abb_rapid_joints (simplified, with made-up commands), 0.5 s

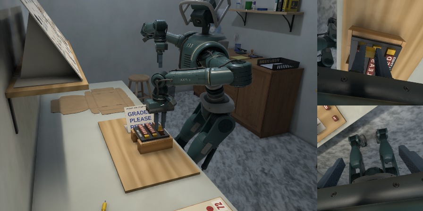R joints 105 24 -74 125 -66 99 -75, 272 -50 290, 0 0 -100, 0 -100 0, 110. L joints 55 99 -64 123 89 -80 -47, 305 429 127, 0 0 -100, 96 29 0, 19. Torso joints 386. Base. Camera 386 1398 628, -7 -92 -39, -100 7 1
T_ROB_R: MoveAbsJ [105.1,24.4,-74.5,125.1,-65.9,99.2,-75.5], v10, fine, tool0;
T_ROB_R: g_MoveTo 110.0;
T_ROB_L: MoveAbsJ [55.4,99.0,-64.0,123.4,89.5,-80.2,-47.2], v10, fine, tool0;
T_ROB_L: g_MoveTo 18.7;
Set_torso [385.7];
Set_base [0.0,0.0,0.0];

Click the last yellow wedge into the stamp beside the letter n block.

T_ROB_R: MoveAbsJ [105.2,24.4,-74.4,125.1,-65.8,99.2,-75.4], v10, fine, tool0;
T_ROB_L: MoveAbsJ [56.6,100.7,-70.9,126.5,86.5,-75.4,-45.6], v80, fine, tool0;
T_ROB_L: g_MoveTo 9.7;
